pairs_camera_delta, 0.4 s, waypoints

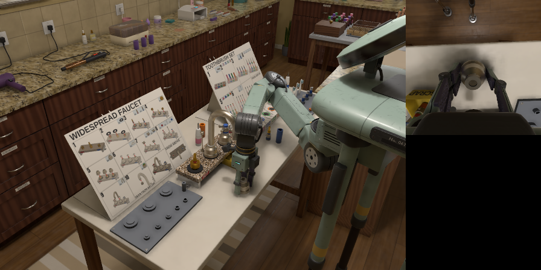R 137 174 1190, 0 84 54, -60 43 -68, 52. Base. Camera 1664, 0 -84 -54

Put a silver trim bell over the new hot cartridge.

position x=-34 y=-115 z=-77 grip=-10 | base forward=+0 left=+0 turn_left=+0.0
